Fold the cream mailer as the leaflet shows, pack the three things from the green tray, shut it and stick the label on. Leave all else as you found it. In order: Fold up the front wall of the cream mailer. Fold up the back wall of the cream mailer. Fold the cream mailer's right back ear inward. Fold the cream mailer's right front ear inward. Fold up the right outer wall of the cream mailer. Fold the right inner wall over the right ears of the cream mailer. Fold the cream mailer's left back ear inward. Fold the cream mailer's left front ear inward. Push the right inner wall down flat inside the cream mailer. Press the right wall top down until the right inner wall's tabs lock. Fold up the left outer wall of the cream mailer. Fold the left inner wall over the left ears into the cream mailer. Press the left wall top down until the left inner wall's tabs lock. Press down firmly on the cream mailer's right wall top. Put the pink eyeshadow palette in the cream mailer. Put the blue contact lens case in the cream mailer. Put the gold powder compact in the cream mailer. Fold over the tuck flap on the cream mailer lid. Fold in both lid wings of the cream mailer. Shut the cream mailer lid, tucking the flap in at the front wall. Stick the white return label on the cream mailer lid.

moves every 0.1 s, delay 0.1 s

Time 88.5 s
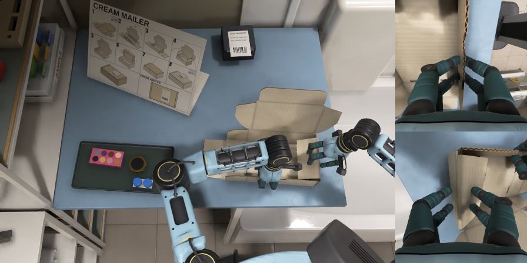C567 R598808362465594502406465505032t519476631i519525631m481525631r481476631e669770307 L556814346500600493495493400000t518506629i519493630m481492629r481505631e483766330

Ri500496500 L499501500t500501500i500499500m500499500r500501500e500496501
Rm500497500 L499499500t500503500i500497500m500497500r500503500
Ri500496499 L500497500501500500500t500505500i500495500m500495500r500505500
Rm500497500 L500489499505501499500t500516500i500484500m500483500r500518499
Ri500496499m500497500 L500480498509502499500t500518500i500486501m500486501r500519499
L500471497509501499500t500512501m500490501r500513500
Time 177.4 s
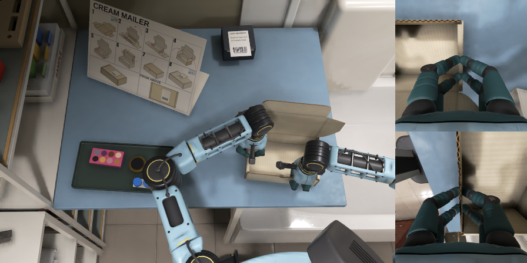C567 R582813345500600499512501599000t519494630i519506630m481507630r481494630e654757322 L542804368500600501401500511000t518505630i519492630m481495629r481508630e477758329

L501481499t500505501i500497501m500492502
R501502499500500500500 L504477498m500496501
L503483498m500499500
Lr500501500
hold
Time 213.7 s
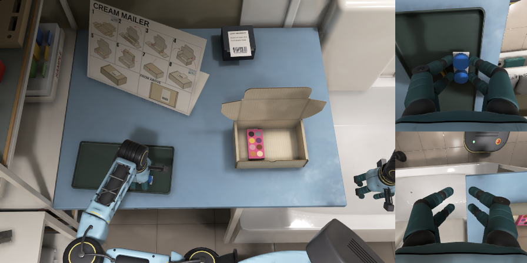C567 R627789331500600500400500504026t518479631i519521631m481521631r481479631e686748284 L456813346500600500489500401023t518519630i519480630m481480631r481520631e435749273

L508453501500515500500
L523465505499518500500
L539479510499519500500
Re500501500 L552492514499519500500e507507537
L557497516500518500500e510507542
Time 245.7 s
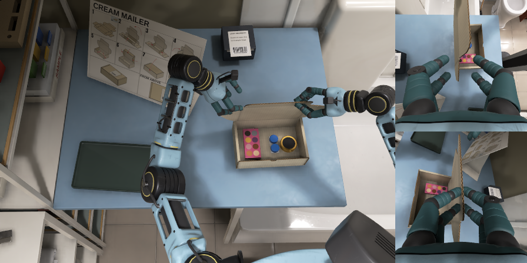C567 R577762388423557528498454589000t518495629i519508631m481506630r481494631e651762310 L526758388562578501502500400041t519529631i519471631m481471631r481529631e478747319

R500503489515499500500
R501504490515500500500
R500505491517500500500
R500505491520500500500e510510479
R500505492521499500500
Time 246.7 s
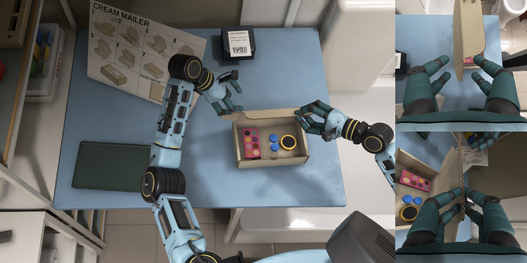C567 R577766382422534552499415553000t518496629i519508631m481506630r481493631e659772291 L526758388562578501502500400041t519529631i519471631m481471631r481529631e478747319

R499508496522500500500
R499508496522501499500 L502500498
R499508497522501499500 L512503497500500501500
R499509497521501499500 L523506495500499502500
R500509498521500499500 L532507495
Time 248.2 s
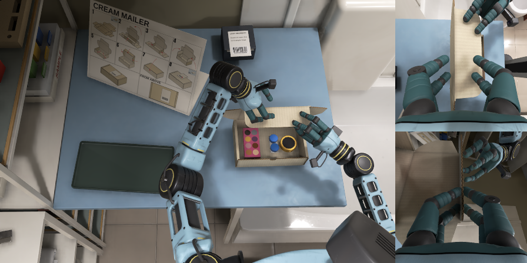C567 R577774381422482560502404474000t518495629i519508631m481506630r481493631e639788273 L550767386558582501503500400041t519529631i519471631m481471631r481529631e490751321

hold
L499500499
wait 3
R499499499 L499500498
hold
hold
L499499499
hold
Rr501534476
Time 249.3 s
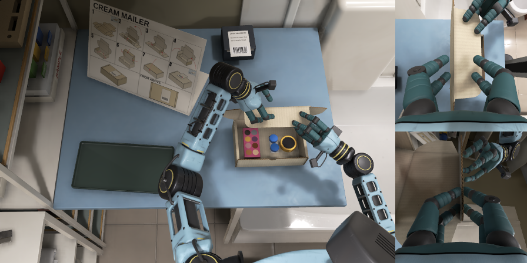C567 R577774381422482559502404473000t518495629i519508631m481506630r481494631e638788273 L550767386558582502503500400041t519529631i519471631m481471631r481529631e489751320

Rt500508496i500480490m500485492r500519490
Rt500499500i500499500m500500499r500500499
Rt500498500i500502500m500502500r500498500
Rt500496500i500504500m500504500r500496500
R499500499t500489500i500510498m500510500r500489499
Rt500488501i500512498m500515500r500487499
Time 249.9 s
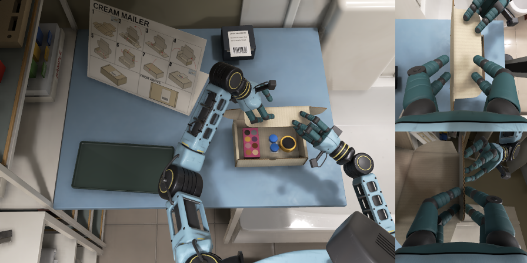C567 R577774381422482559501404472005t518492630i519513632m481510630r481490631e638788273 L550766386558582502503500400041t519529631i519471631m481471631r481529631e489751320

Rt500490501m500510500r500491499
Ri500504500m500505501r500496500
Ri500500501
hold
Ri500498500
hold
R505501495
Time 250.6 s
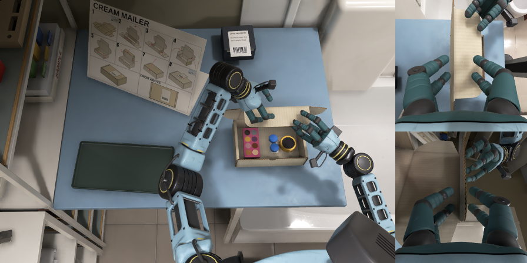C567 R577774381422482559501404472025t518480631i519521631m481521631r481479631e638788273 L550766386558582502503500400041t519529631i519471631m481471631r481529631e489751320

R514503488
R522504482
R525504479499500500500 L499500499500499500500
R524502484495501499500 L499503500
R519499493488501498500e532490493 L499509501
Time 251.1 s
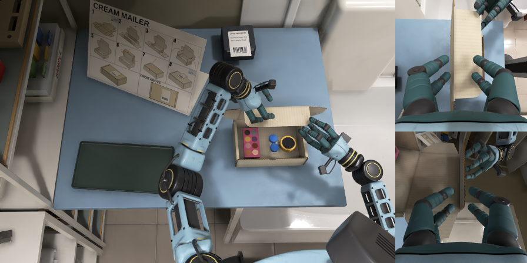C567 R584776375422483560501404473025t518480631i519521631m481521631r481479631e641788267 L550766386558582502503500400041t519529631i519471631m481471631r481529631e489751320

R515496501483502498500e542483503 L499514501
R513494506480503498500 L499516502
R510494505483503498500 L499513502
R506495503490502499500 L499509501r500499501
Lr500498501
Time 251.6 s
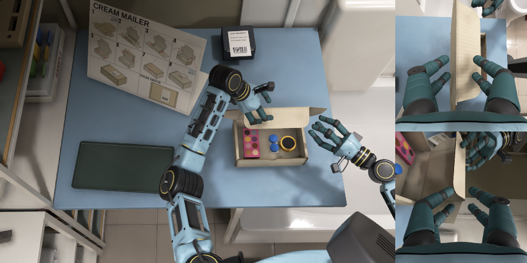C567 R591775376424501565497400498025t518480631i519521631m481521631r481479631e658780268 L550771387558582502504499400041t519529631i519471631m481471631r481530631e490752320

R500499500499500500500
hold
hold
R503497502492500499500 L500504501t500495500i500505500m500505500r500499500
R506495505484501498500 L500506502
R510493507479502498500 L500507504t500495500i500505500m500505500
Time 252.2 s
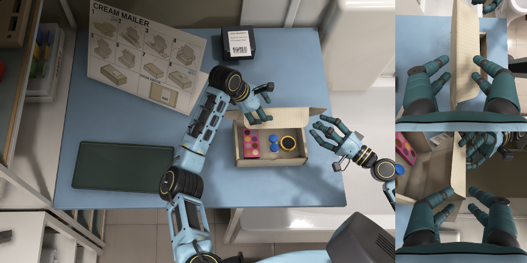C567 R592774376424504565496400502025t518480631i519521631m481521631r481479631e662777270 L550772387558582502504500400040t519528631i519472631m481472631r481529632e490752320

R512493508477503497500 L500507504t500495500i500505500m500505500
R513493509477503497500 L500507504t500495500i500505500m500505500
R513493509477503497500 L499507504t500495500i500505500m500505500r500499500
R512492509477503498500 L499506504t500495500i500505500m500501500
R512492509477503497500 L499506504t500495500i500505500m500499500
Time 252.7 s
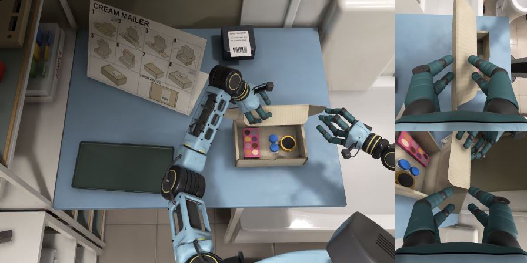C567 R597772380427529562493407535025t518480631i519521631m481521631r481479631e675762280 L550774389557582502504499400024t519519631i519480631m481479631r481529631e491752320

R511492509477503497500 L499506504t500495500i500505500r500499500
R511493509477503497500 L499506505t500495500i500505500
R509495510477503497500 L499506505t500495500i500500499
R507497511477503497500 L499506504t500496498i500508497m500509497r500491498
R504500513477503497500 L499507504t500488494i500522490m500522491r500477493
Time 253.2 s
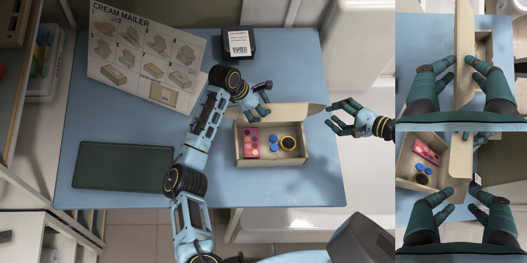C567 R602770384431552550491425566025t518480631i519521631m481521631r481479631e675756290 L550776392558582502504500400013t519513631i519484632m481478631r481530631e492751321

R503502515477503497500 L499507504t499482490i500533481m500532484r500467486
R502503515477503497500 L499506502t499480489i500532481m500529485r500471487
R502503515477503497500 Lt500479489i500525486m500521489r500485494
R502503514478503497500 Li500522487m500518491r500488496
R502503515478503497500
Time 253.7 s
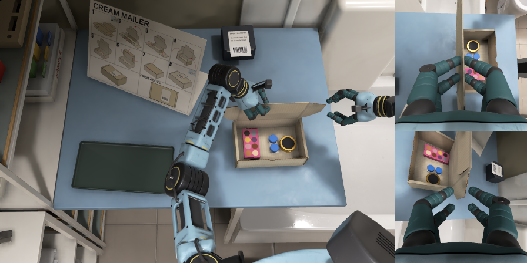C567 R604772391435570531492453588025t518480631i519521631m481521631r481479631e667753304 L550778393558582502503500400000t518510629i519494627m481492627r481511626e493751321

R502503516477503497500 Li500523486m500519490
R502504516477503497500
R502504516478503496500
R501503514479503496500
R500502509486502497500
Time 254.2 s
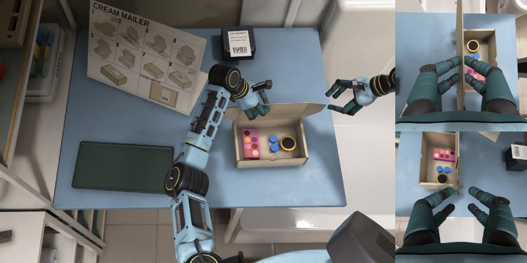C567 R606774398439579507494487599025t518480631i519521631m481521631r481479631e652744319 L550778393558582502503501400000t518510629i519494627m481492627r481511627e493751321

hold
R500500500 Lt500479488i500523487
hold
L499503499
R499500499500500500500
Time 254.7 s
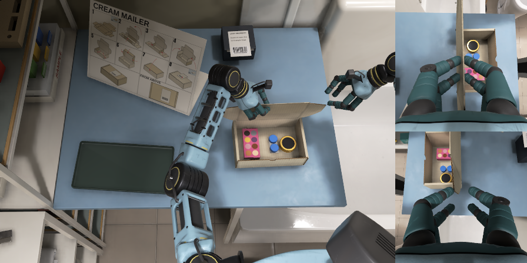C567 R606774400441581498496500600025t518480631i519521631m481521631r481479631e644738325 L550777393558582502503501400000t518510629i519494628m481492627r481511627e493751321

hold
hold
hold
Rt500496500i500504500m500503500r500496500 L498503498500498500500t500484491i500517490m500514493r500491496
L497503497t500494498i500506497m500505498r500497499
Ri500503500 L497503496t500501500i500499500m500499500r500501500
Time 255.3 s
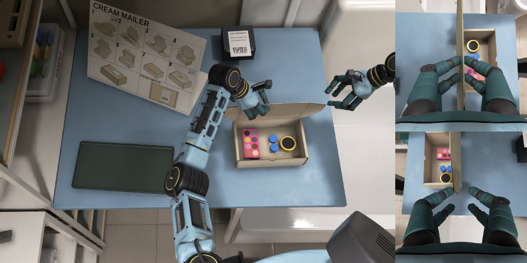C567 R606774400441581498496500600026t518479631i519521631m481522631r481479631e644738325 L550777393558582503504501400000t518510629i519494628m481492627r481511627e493751321

L497502496t500503500i500497500m500497500r500503500
R498500498 L497498497499499501500t500505500i500495500m500496500r500505500
L498493497t500511501i500485502m500488502r500513503
R498500498 L499486496t500512501i500483502m500486502r500514503
L500480495t500508501i500484502m500486502r500514503
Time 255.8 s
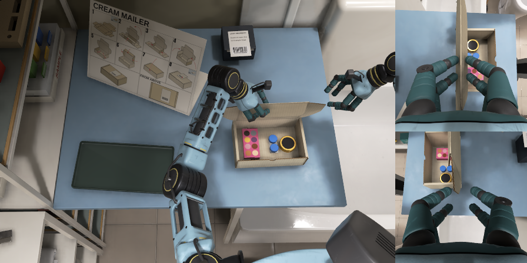C567 R606775400441581497496500600032t518476631i519524631m481524631r481476631e644738325 L549777392557582503505500400014t518517630i519486629m481485629r481519628e492752321

L500475493i500493501m500490502r500511502
R499500498 L500472493i500500501m500499501r500508501
L499471494m500503500r500503500
R498500499 L497472494i500502500m500504500r500495500
R498499498500499500500 L490477494r500490500
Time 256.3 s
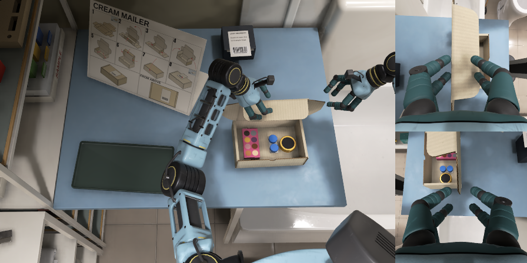C567 R605775400441581497496500600032t518476631i519524631m481524631r481476631e644738325 L549767390557582503505500400034t518524631i519475631m481473631r481535632e491749322

R498499498 L483482495500500499500
L474492499
L469500503r500497499
R499500498 L465505506
R499500498 L465506507
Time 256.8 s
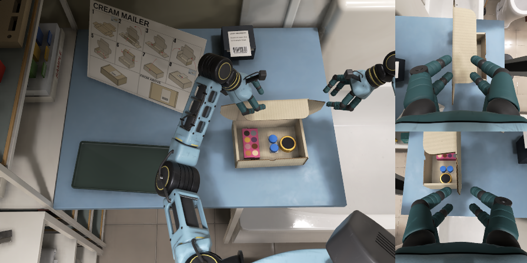C567 R605775400441581497495500600032t518476631i519524631m481524631r481476631e643738325 L543760390557582503506500400033t518524631i519476631m481476631r481526632e487747321

L465507507
L466508506
L467508506500500499500
L467511506
R499500498 L465525505
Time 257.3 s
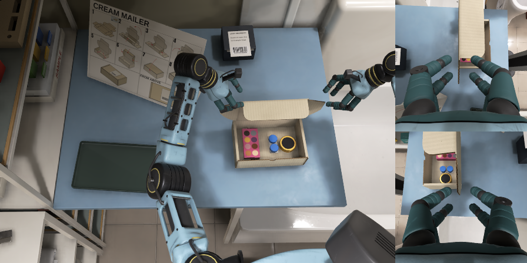C567 R605775400441581497495500600032t518476631i519524631m481524631r481476631e643738325 L526764393558581503505500400033t518524631i519476631m481476631r481524631e481746320

L465538503
L474533501
L487518499
hold
hold
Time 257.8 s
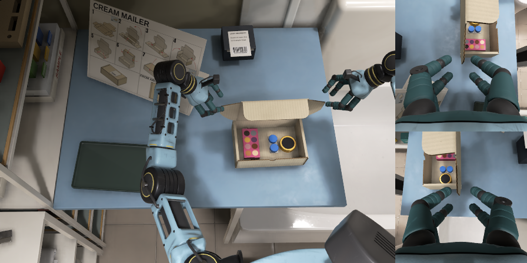C567 R604775401441581497495500600032t518476631i519524631m481524631r481476631e643738325 L513775395559581503505499400033t518524631i519476631m481476631r481524631e478747318

hold
hold
hold
R500499497 L501498498
hold
hold
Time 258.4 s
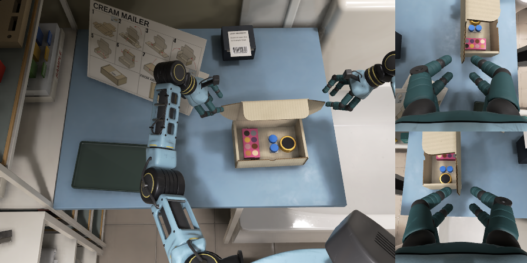C567 R605775400441581497495500600032t518476631i519524631m481524631r481476631e643738325 L513775395558581503505500400033t518524631i519476631m481476631r481524631e478748318

R500499497
hold
hold
R497503495503500500500t500504500i500495500m500494500r500505500 L502503496504500500500t500496500i500505500m500505500r500496500e494505495
R494507492506500500500 L505507493506500500500
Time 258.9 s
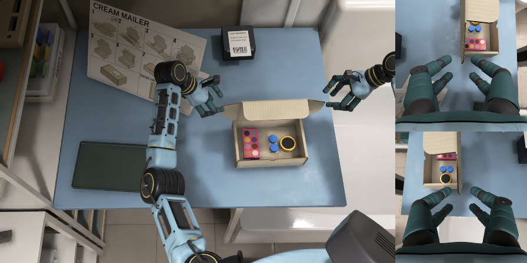C567 R605775400441581497495500600032t518476631i519524631m481524631r481476631e643738325 L514775395558581503505500400032t518524631i519476631m481476631r481524631e478748318

R488516491t500504500i500495500 L512516493505500500500t500496500i500505500m500505500r500496500
R483523494t500504500i500495500m500494500r500505500 L518523496t500496500i500505500m500505500r500496500
R481527497t500504500i500495500m500494500r500504500 L520526499t500496500i500505500m500505500r500496500
R482525500t500504500i500495500m500494500r500504500 L518525501t500496500i500505500m500505500r500496500
R486518500t500504500i500495500m500494500r500505500 L513518500t500496500i500505500m500505500r500496500
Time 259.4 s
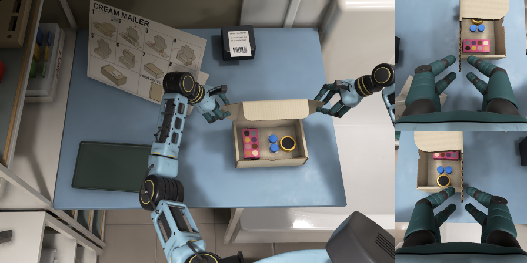C567 R599784398441581501495495600017t518483631i519516631m481515631r481483631e646745322 L520784394558581507505505400018t518518631i519483631m481483631r481518631e477753315

R492510498501500500500t500504500i500495500m500494500 L508511499t500496500i500505500m500505500r500496500
R496504497t500504500i500495500m500494500r500504500 L504504498501500500500t500496500i500505500m500505500r500496500
Rt500504500i500495500m500494500r500505500 Lt500496500i500505500m500505500r500496500
Rt500504500i500495500m500499500 Lt500496500i500505500m500505500r500496500
R500500498500501501500t500504500i500495500r500505500 L500500498500498499500t500496500i500505500m500505500r500496500
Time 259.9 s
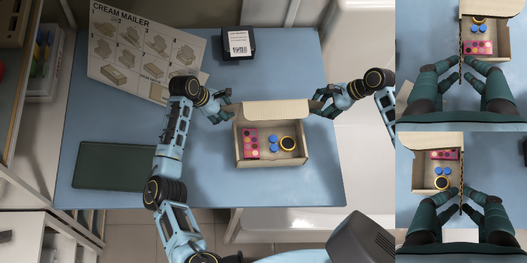C567 R596788398441581502495494600004t518489631i519509631m481507632r481489631e644747322 L523788394558581508505506400005t518511631i519490631m481490631r481513631e479755315

R500500495500507503500t500504500i500495500r500502500 L500500495500492497500t500496500i500505500m500505500r500496500
R500500491500515505500t500501500i500499499m500498499 L501500491501485495500i500501500r500496500
R499500487501520506500t500503498i500492496m500490496r500507497e529520476 L502500487501480494500t500499500i500502499m500502499r500499500
R498501485501522507500t500508496i500485492m500483492r500514493e530519473 L503501486501478493500t500495497i500509495m500509495r500494497
R497500485501522508500t500512494i500481490m500479489r500518491 L504501486502478492500t500490495i500517492m500517491r500487494
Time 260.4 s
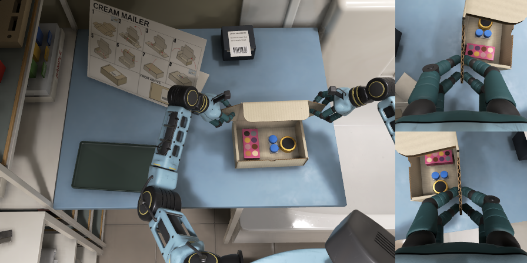C567 R596788396439578513513494599000t518491631i519506631m481507631r481492631e650752317 L523788392560577519524506403000t518509632i519493631m481493632r481509631e475761309

R496501486501522508500 L505501487502478492500t500487493i500520489m500521488r500483491
R494500488502522508500i500483491r500516492 L507500488503478492500i500518490m500520489r500484492
R493501488502522508500 L508500489503478493500m500519490
R491500489503522508500 L509500490503478493500
R490500490503522508500 L510500490504478493500
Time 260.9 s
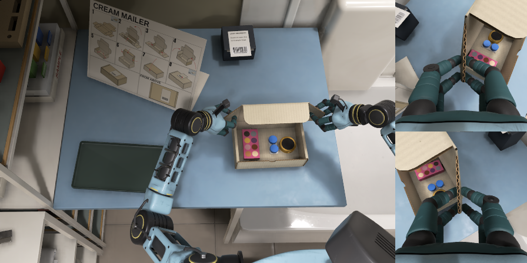C567 R595788391439571536546495589000t518492630i519505631m481506631r481493630e661759305 L525788388557571542555505417000t518508630i519495631m481494631r481508630e470770295

R489500490504522507500 L512501491504478493500
R488501491504522506500 L513501492504478494500
R487501491505521505500 L513501492505479495500
R487501491506520504500 L514502492506480497500
R486503490508519504500i500481490m500483491 L514503490508480498500
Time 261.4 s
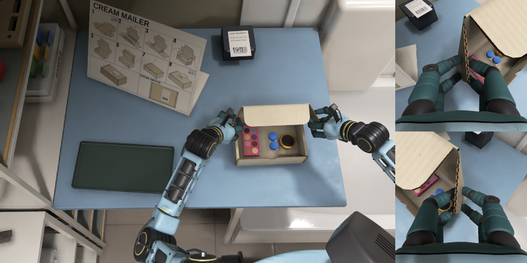C567 R591789388450564559573495568000t518493630i519507631m481505630r481492631e665764296 L528789385544563564580504440000t518507630i519493631m481495630r481509630e472778285

R486504489510519503500 L514504490510481498500
R487505489511518504500 L514505490511482497500t500491496m500517491r500482491
R487505489512517504500t500507496i500478488r500518490 L514506490512483497500
R488507490513514503500 L513507490513486497500e529515470
R489508490514512503500t500505497 L512508490514488498500e527512469
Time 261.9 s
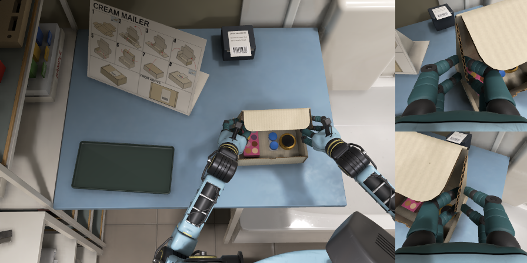C567 R588791384467551579590493543000t519496629i519511632m481505630r481491631e658775287 L532791382524551582594507468000t518505629i519490632m481496630r481509631e483786273

R490509491516509503500i500476488 L511509491516491498500
R491510491517508503500 L510510491517492499500t500494497i500524488
R493511490519505502500t500504498r500519490e473519464 L508512490519495499500
R495512490520503501500e470516461 L507513490520497500500i500525487r500481490
R496513491521501500500i500474487m500484492e462515458 L505515490520499501500t500495498
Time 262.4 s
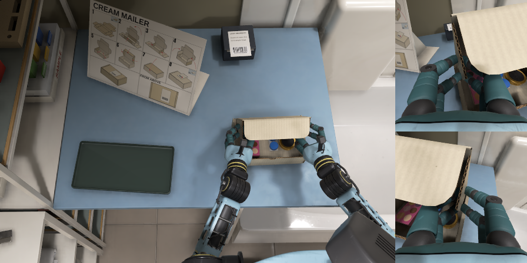C567 R586794381476528593596490527000t519496628i519512632m481505630r481491631e647785272 L534794378513528595598510484000t518504629i519489632m481496630r481509631e496790258

R496514492520500500500e451513457 L505515491519501502500
R496513493513499499500e459508469 L505512493513502502500i500526487
Rt500504499e475504483 L505508495
R496504497t500503499i500474486 L505504498502501502500
Lt500496498
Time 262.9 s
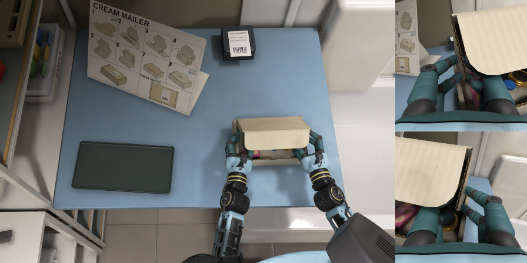C567 R586798379477509597596487524000t519496629i519512632m481505630r481491631e632790257 L535798376512508599598513487000t519504629i519488632m481495630r481509631e511789247

L504501499
Lt500497499i500520491m500513494r500485493
Lt500499499i500507497m500504498r500495498
Ri500473486 Lt500501500i500499500m500499500r500501500
Lt500504500i500498500m500497500r500503500
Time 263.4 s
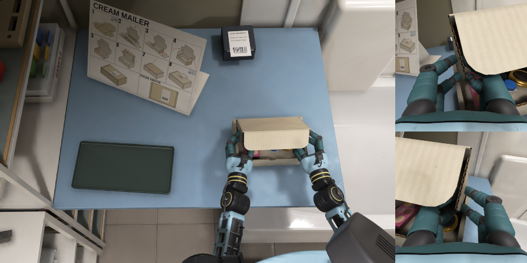C567 R586798378477509597596487524000t519496629i519512632m481505630r481491631e631790256 L535799376512508599598514487001t519503629i519486633m481495631r481510631e512789247

Ri500474486 Lt500506500i500498499m500496499r500505499
R498500500501500498500i500475485m500485492 Lt500518501i500490497m500481499r500517499
Ri500474485 Lt500524502i500482496m500473500r500523500
Ri500475485 Lt500522502i500482496m500478501r500518501
Ri500476486 Li500486497m500484500r500510500
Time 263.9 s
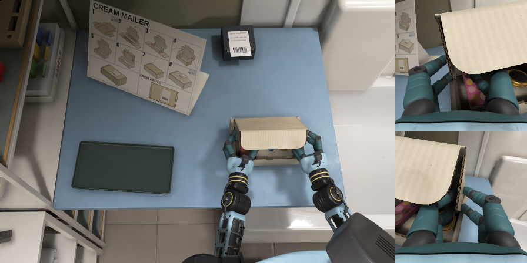C567 R585798378477509597596486524000t519494629i519509632m481505630r481491631e631790256 L536799376512508599598515487040t519525631i519468631m481474631r481528631e512789247

Lt500506500i500498500m500493500r500503500
Li500504501m500498500
Ri500475485m500486493r500520490 Lm500501500
Li500504501
hold
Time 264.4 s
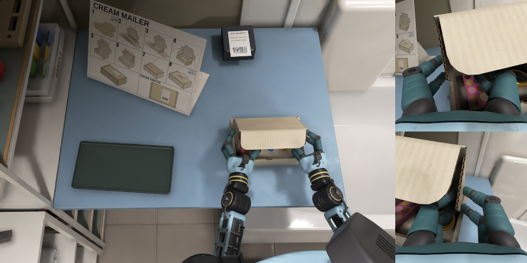C567 R585799379477509597596486524000t519494629i519509631m481504630r481491631e631790257 L536799376512508599598515486053t519534631i519464631m481465631r481534631e512789247

L500499497
L500498490
L500497481
L500497474
L501497472
L501497472
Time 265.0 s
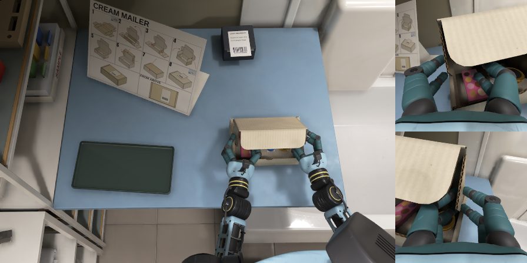C567 R585799379477509597596486524000t519494629i519509631m481504630r481491631e631790257 L536798371512509599598515486052t519534631i519466631m481466631r481534631e513788242

L499497475499500500500
L489495483492503499500
L480495492484507498500
L472495497477511497500
Rm500487494r500520489 L468495500473513497500
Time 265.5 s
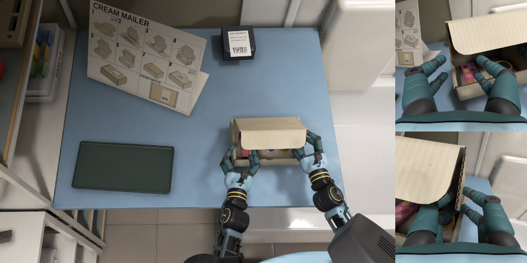C567 R585799378477509597596486524000t519494629i519508631m481504630r481490631e631790257 L534796362516516597598512482052t519534631i519466631m481466631r481534631e500786236

L470490502472515501500
L477482505474518506500
L483474508476520511500
L487469511478522514500
L488466513480523515500
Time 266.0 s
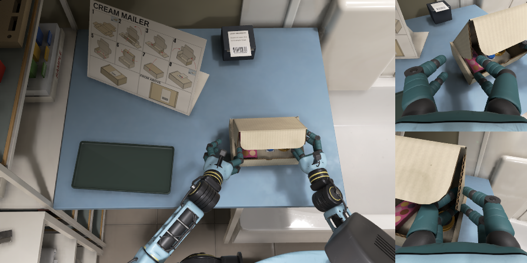C567 R585799379477509597596486524000t519494629i519508631m481504630r481490631e631790257 L523792363535552577590503457052t519534631i519466631m481466631r481534631e456771261

L490465514481524515500
L492464514481525514500
L494463514481525514500
L505467513484527513500
L523474511487528511500
